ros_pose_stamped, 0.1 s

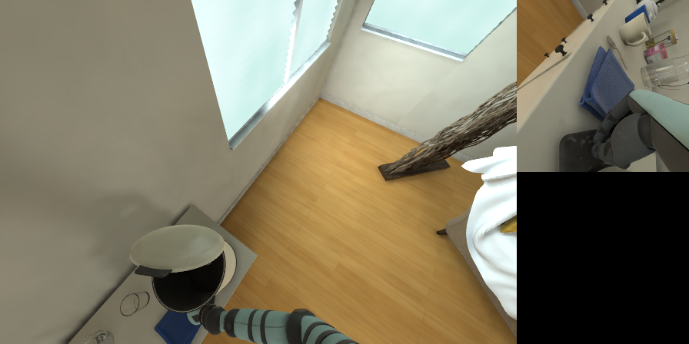R 340 256 853, 37 -26 -89, 31 94 -15, 0, tips 15 37 125, 21 49 123, 5 56 125, -12 56 122, -30 57 109. Base. Camera 236 -51 1839, 25 -36 -90, -82 -57 0
pose: {position: {x: 0.3397, y: 0.2563, z: 0.8530}, orientation: {x: 0.135, y: 0.963, z: -0.108, w: 0.208}}
gripper: {position: 0.0002}
thumb: {thumb_x: 0.0147, thumb_y: 0.0374, thumb_z: 0.1249}
index: {index_x: 0.0207, index_y: 0.0494, index_z: 0.1228}
middle: {middle_x: 0.0050, middle_y: 0.0557, middle_z: 0.1249}
ring: {ring_x: -0.0115, ring_y: 0.0557, ring_z: 0.1221}
little: {little_x: -0.0302, little_y: 0.0571, little_z: 0.1092}
base: {forward: 0.0000, left: 0.0000, turn_left: 0.000}

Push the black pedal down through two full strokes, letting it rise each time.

pose: {position: {x: 0.3362, y: 0.2510, z: 0.8439}, orientation: {x: 0.135, y: 0.963, z: -0.112, w: 0.206}}
gripper: {position: 0.0067}
thumb: {thumb_x: 0.0154, thumb_y: 0.0383, thumb_z: 0.1246}
index: {index_x: 0.0217, index_y: 0.0655, index_z: 0.1278}
middle: {middle_x: 0.0050, middle_y: 0.0558, middle_z: 0.1248}
ring: {ring_x: -0.0111, ring_y: 0.0557, ring_z: 0.1221}
little: {little_x: -0.0304, little_y: 0.0579, little_z: 0.1093}
base: {forward: 0.0000, left: 0.0002, turn_left: 0.000}
